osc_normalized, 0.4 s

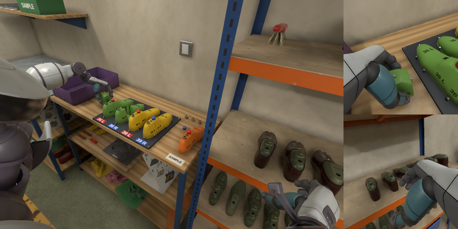R 689 -281 1082, 39 58 -72, 91 -38 19, 80, tips 21 8 153, 30 108 155, 6 108 154. L 475 791 898, 1 -39 -92, -94 -31 12, 54, tips 21 -21 153, 30 -95 155, 6 -96 154. Base. Camera 268 -335 1514, 47 68 -57, 84 -54 4

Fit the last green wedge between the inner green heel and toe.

[0.000, 0.000, 0.000, 0.000, 0.000, 0.000, -0.34, 0.000, 0.000, 0.000, 0.000, 0.000, 0.000, 0.000, 0.000, 0.000, 0.023, -0.098, 0.509, 0.000, -0.003, 0.177, 0.34, 0.000, 0.000, 0.000, 0.000, 0.000, 0.000, 0.000, 0.000, 0.000, 0.000, 0.000, 0.000]
